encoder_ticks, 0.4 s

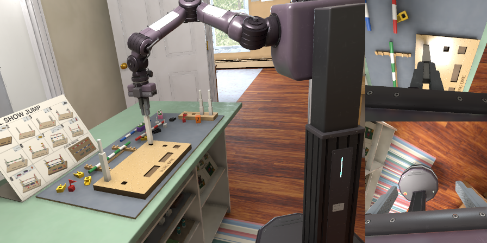R joints 122 36 -106 113 -84 25 165, 420 -136 1099, 0 0 -100, 0 -100 0, 110. L joints 120 36 96 94 64 22 -77, 157 664 999, 0 0 -100, -55 -84 0, 9. Torso joints 765. Base. Camera -1061 644 1379, 93 -10 -34, -15 -98 -11
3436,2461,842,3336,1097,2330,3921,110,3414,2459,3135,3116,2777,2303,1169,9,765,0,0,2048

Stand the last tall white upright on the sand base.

3436,2461,842,3336,1097,2330,3921,110,3402,2467,3153,3112,2766,2292,1167,0,765,0,0,2048
